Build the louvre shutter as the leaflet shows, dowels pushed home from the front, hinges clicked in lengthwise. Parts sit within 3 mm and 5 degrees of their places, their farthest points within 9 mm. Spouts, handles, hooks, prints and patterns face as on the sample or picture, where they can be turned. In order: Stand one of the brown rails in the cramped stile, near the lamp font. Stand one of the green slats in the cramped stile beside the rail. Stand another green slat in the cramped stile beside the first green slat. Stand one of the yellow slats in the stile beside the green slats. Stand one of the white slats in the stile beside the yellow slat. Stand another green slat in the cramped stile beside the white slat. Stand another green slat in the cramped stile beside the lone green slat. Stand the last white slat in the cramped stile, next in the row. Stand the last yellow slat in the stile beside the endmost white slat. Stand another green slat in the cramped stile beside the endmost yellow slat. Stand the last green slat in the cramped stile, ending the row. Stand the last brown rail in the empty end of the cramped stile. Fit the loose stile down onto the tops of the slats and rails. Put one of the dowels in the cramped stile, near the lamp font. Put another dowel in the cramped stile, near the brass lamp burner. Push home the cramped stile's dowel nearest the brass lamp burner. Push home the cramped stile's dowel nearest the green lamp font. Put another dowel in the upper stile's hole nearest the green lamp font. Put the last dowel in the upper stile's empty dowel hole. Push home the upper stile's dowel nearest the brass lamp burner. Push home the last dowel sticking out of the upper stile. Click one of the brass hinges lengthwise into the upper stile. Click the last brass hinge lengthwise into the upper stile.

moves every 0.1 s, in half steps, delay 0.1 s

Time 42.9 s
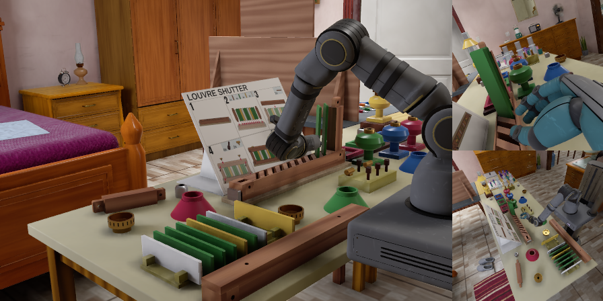C515 R550591602488542590598491517012t513527604i520552605m505552605e556517514

R445504421459482482500
R446504417459482482500
R448502415459482484500
R450502413459482484500
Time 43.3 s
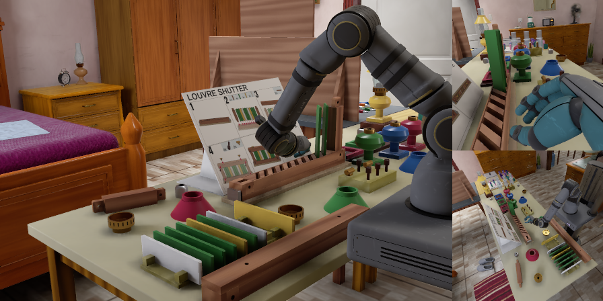C515 R540593587485564575594487530012t513527604i520552605m505552605e561510509

R452504411459482482500
R454504409459480482500
R455504405459480482500
R457504404459482482500
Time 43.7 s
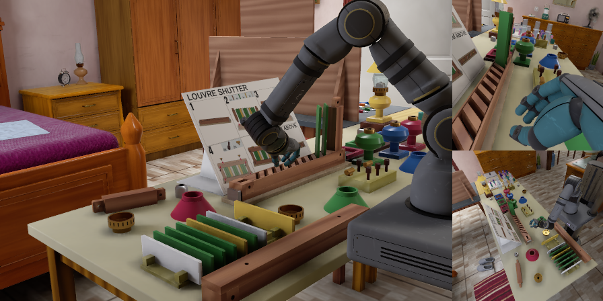C515 R531594571485581556589486544012t513527604i520552605m505552605e564505506

R459506400459482482500
R461506398457482482500
R464506394457482484500
R464506392457482484500
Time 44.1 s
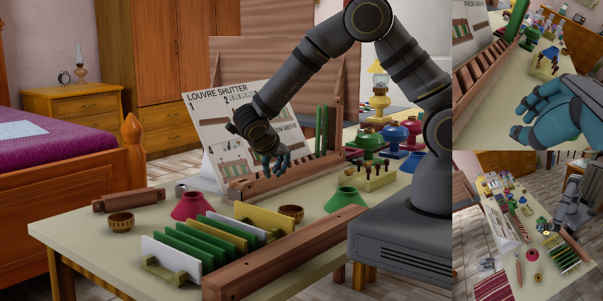C515 R524595552489594533582490556012t513527604i520552605m505552605e566504504

R466506390459482482500
R470512395461482482500
R475518405465484485500e481512488
R482528432475490490500
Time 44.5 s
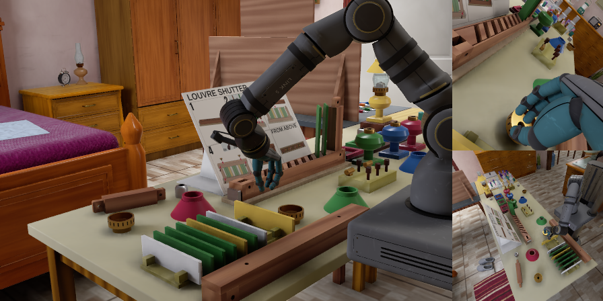C515 R518597533497600509574496567012t513527604i520552605m505552605e565504502

R490532459484494495500
R496526484
hold
hold
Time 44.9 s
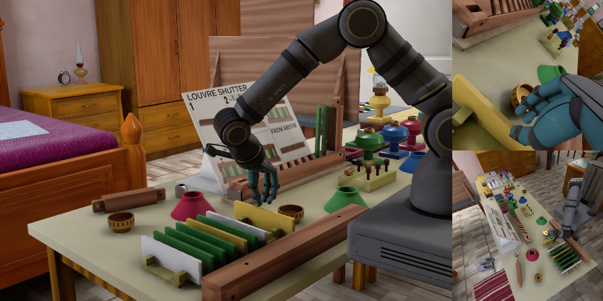C515 R516602525500600500572500570012t513527604i520552605m505552605e561507501

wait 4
R504498504
hold
hold
hold
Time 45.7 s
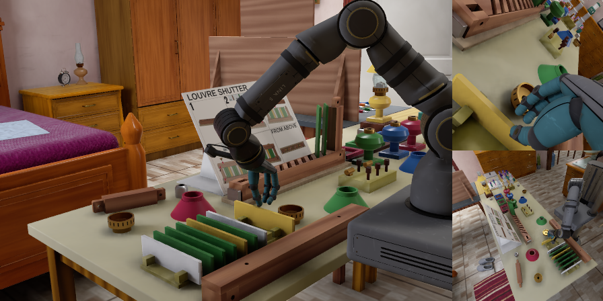C515 R517602525500600500572500570012t513527604i520552605m505552605e561507501

hold
R500510502
R498520502
R498530502
R498532502
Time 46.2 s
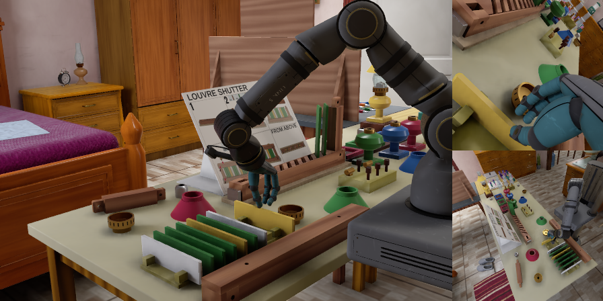C515 R517603525500600500572500570012t513527604i520552605m505552605e561507502

R500522502
hold
hold
R502500502t500501500i500498500m500498500
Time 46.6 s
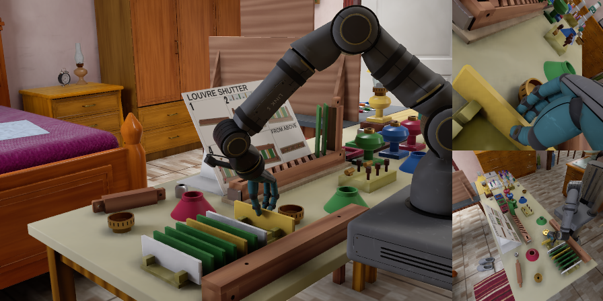C515 R516608525500600500572500570012t513527604i520552605m505552605e559509502

Rt500504500i500496500m500496500
hold
Ri500496500m500496500
Rt500503500i500495500m500496500
Rt500498500m500501500
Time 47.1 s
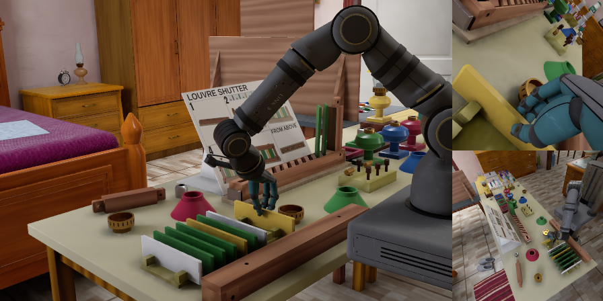C515 R516608525500600500572500570006t513530604i520548605m505548605e559509502

Rt500499500i499499500m501500500
Rt500505498i499499499m500499499
Rt501511497i499498498m500496498
Rt501512496i499496498m499495498
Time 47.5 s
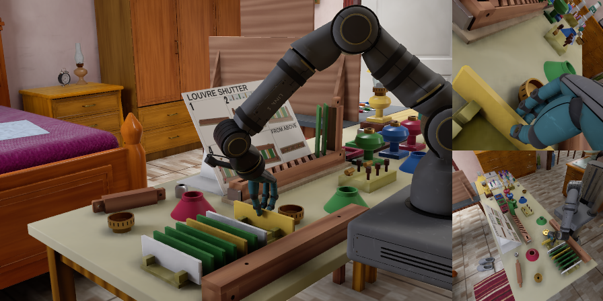C515 R516608525500600500572500570006t513529604i520546605m506547605e559509502

Rt501510497
hold
hold
R500478502
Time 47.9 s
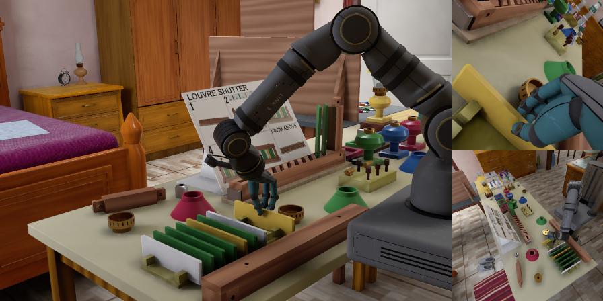C515 R516608525500600500572500570003t513531604i520547605m505547605e559509502

R502456502t501508497
R505432509502502502500
R510424519508504503500
R520428540517508508500
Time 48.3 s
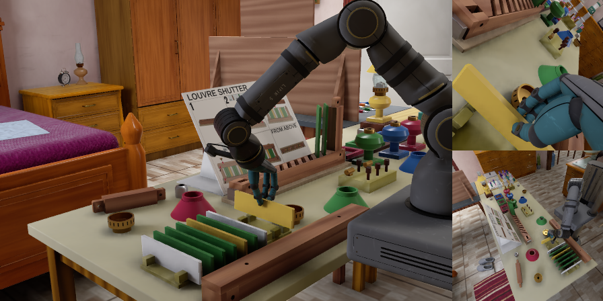C515 R517600526499600501572500569003t513531604i520547605m505547605e561507502

R533442559529512511500
R541454576535514513500
R545462583539516516500
R544468586541518516500
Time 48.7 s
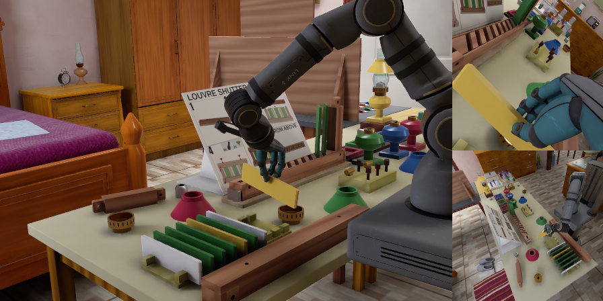C515 R522590537494598517577494564003t513531604i520547605m505547605e569501501

R544470588541518518500
R542474588541518518500
R544474588541518518500
R544478588543518516500
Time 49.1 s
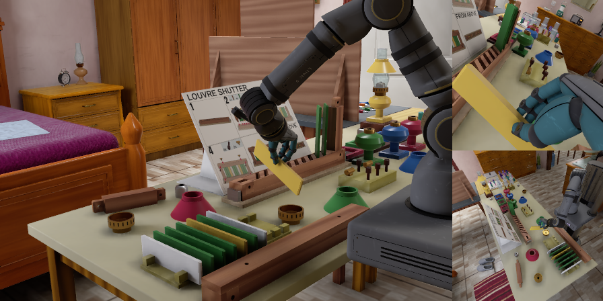C515 R529585552487590541584488553003t513531604i520547605m505547605e573498500

R544478588543518516500
R542482588541516516500
R542484588541516516500
R542486590541518518500
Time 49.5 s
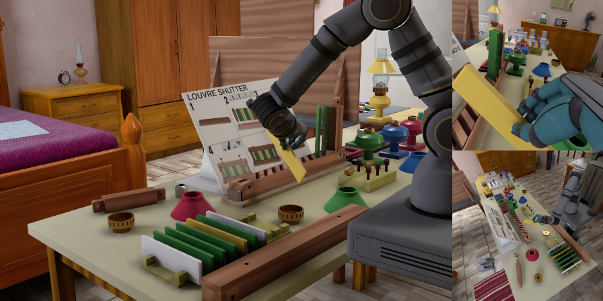C515 R537581568484576563590485540003t513531604i520547605m505547605e574498502

R542488590541518518500
R542490590541518518500
R542492588541518516500
R542494590543518516500
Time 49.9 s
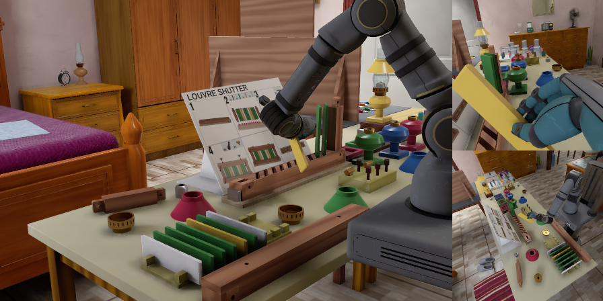C515 R544578584485557581595487527003t513531604i520547605m505547605e571501505

R542496590543516516500e459540528
R542500590541516518500
R542502590541516518500
R542504590541518518500t500508498m500495498
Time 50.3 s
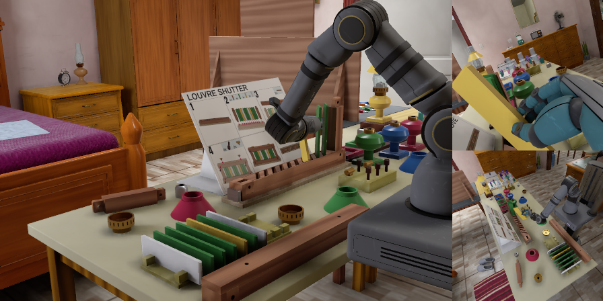C515 R551577600490534594599491514003t513531604i520547605m505547605e564507511

R540506590541518516500
R538510586539516516500
R533516577535514515500
R525522557525510510500
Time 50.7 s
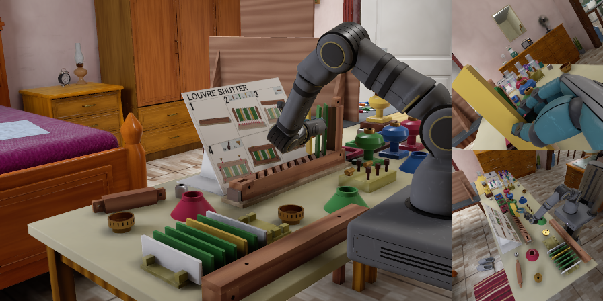C515 R558577616498510600600499502003t512531604i520547605m505546605e558518519

R515526536515506507500
R507520515
hold
hold
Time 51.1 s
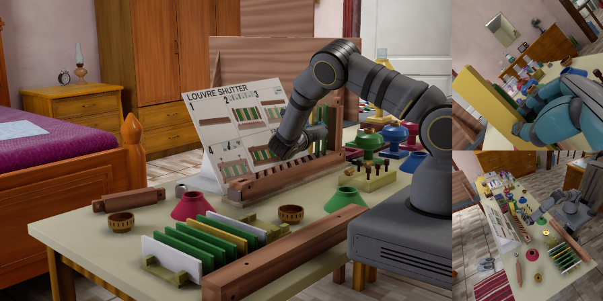C515 R561581622501500600600503499003t512531604i520547605m505546605e556527525

R502500500
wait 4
R500500500
hold
hold
R500502500500502500500
R500506500
R500510500500502498500
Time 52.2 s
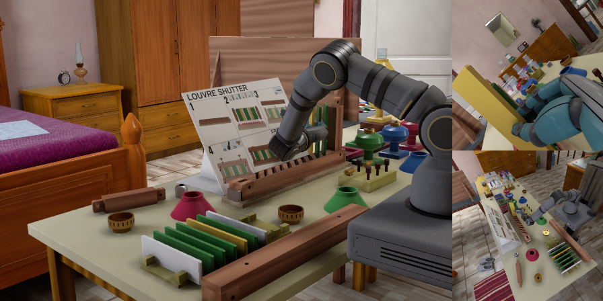C515 R561581622501500600600503499003t512531604i520547605m505546605e556527525

R500514502500502498500
R498520502498504498500
R498526502
R500534500
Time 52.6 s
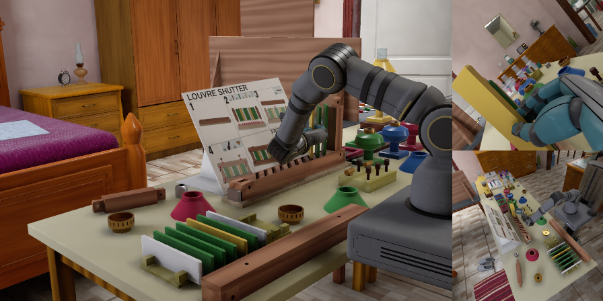C515 R561584622503500600600502497003t512531604i520547605m505546605e555530526

R500536500
R500526500
hold
hold
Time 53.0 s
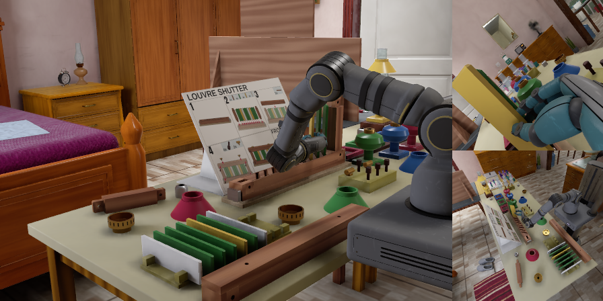C515 R561589622504501600600502496003t512531604i520547605m505546605e554534528

R502500500
hold
Rt500507498i499497499m500496498
Rt500502499i500499499m500499499
Rt500499500i500501500m500501500
Rt500499500i500501500m500502500
Rt500498500i500502500m500502500
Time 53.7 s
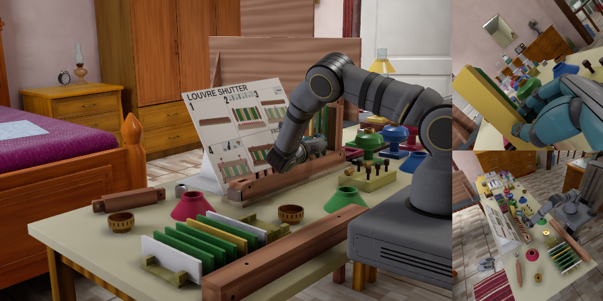C515 R561590622504501600600502496004t512530604i520547605m505547605e554534528

Rt500498500i500503500m500503500
Rt500497500
Rt500498500i500503500m500503500
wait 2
R502500498t501500500
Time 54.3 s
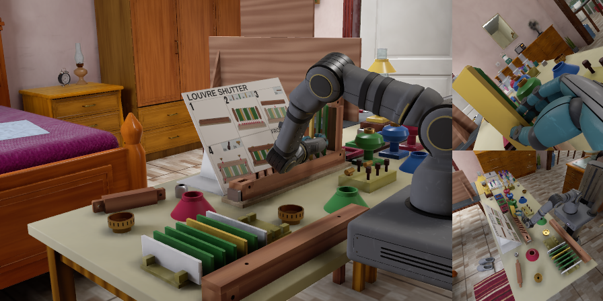C515 R561590622504501600600502496012t512527604i520551605m505551605e554534528

R500500482
R498500462498500500500
R486500436492496497500
R477498422482494494500
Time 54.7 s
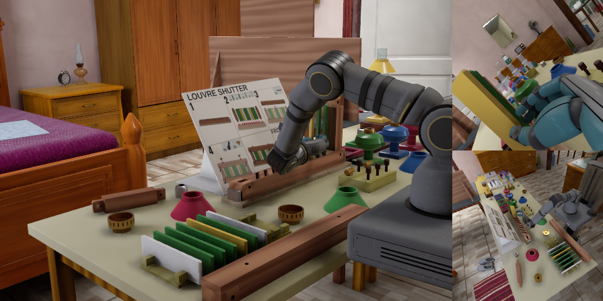C515 R561590618504502600600502496012t513527604i520552605m506552605e554533527

R464500410473488489500
R456500408467486487500
R449502405463484485500
R447502405461484484500
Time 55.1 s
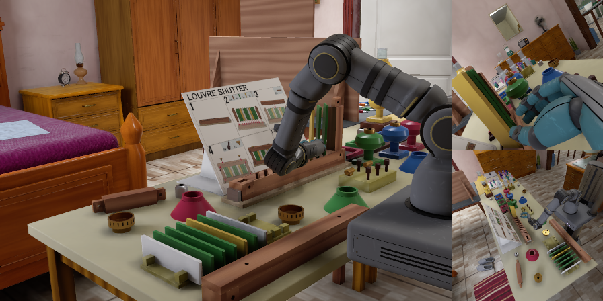C515 R554591602497517598600496504012t513527604i520552605m506552605e554524519

R447502405459484484500
R446502407459482484500
R448502407461482484500
R448502407461482484500
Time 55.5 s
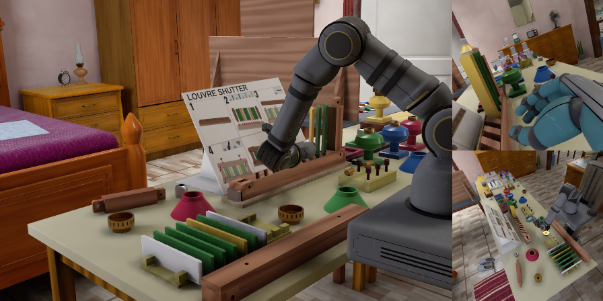C515 R544592585490541591598489516012t513527604i520552605m506552605e557515511

R446502407461484484500
R446502409459484482500
R446502409459484482500
R446502409459482484500
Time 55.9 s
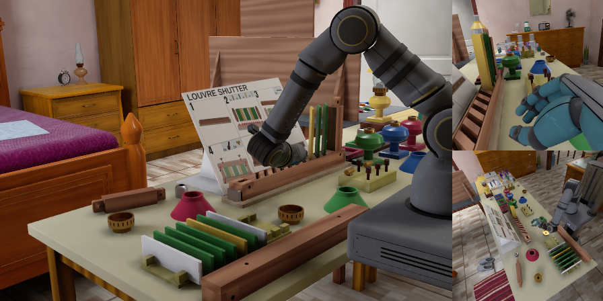C515 R535593569487562578595484529012t513527604i520552605m506552605e561509506

R444502408461482484500
R446502409461482484500
R446504409461484484500
R444504410459484486500
